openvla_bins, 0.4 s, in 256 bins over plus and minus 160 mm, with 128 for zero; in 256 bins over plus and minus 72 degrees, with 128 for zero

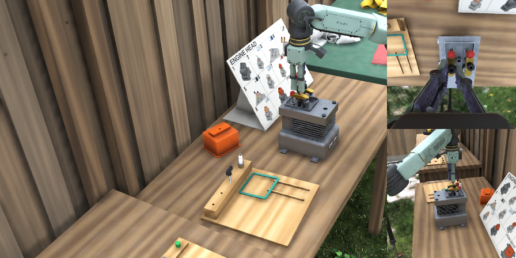R 348 -148 1650, 11 82 56, 56 -51 65, 14. Base. Camera 1088, -11 -82 -56

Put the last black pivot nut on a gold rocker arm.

129 133 131 128 128 128 0 128 128 128
